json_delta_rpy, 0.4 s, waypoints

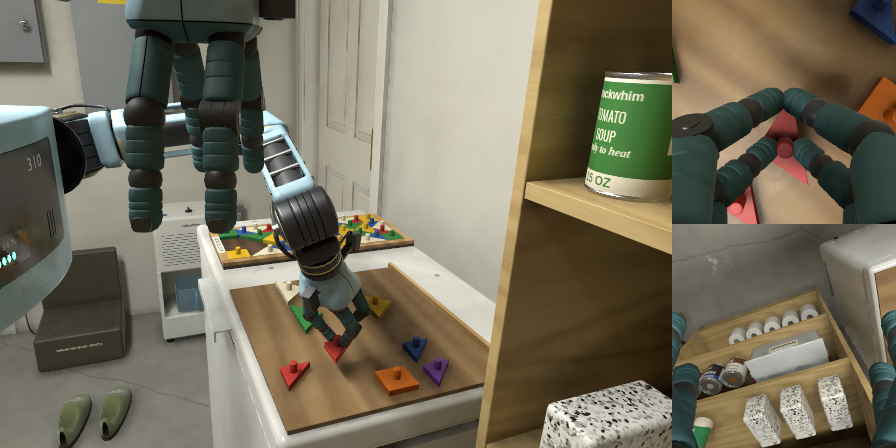R 406 -268 398, 0 0 -100, 0 100 0, 112, tips 19 -66 131, 19 66 131, -19 66 131, -19 -66 131. L 513 101 74, 25 34 -91, 81 -58 0, 0, tips 19 6 131, 19 -7 130, -19 -11 132, -19 13 132. Base. Camera 474 -575 473, 4 95 -32, 100 -3 2

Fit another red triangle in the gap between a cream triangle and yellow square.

{"right": {"position": {"x": 0.2, "y": 0.7, "z": 0.1}, "rotation": {"roll": -0.1, "pitch": -0.1, "yaw": 0.0}}, "left": {"position": {"x": -6.5, "y": 17.4, "z": 17.1}, "rotation": {"roll": 0.3, "pitch": 0.2, "yaw": 0.2}, "thumb": {"thumb_x": 0.0, "thumb_y": -2.4, "thumb_z": 0.0}, "index": {"index_x": 0.0, "index_y": 2.8, "index_z": -1.0}, "middle": {"middle_x": 0.0, "middle_y": 7.3, "middle_z": -2.5}, "ring": {"ring_x": 0.0, "ring_y": -6.4, "ring_z": -2.6}}, "base": {"forward": -0.1, "left": 0.2, "turn_left": 0.0}}
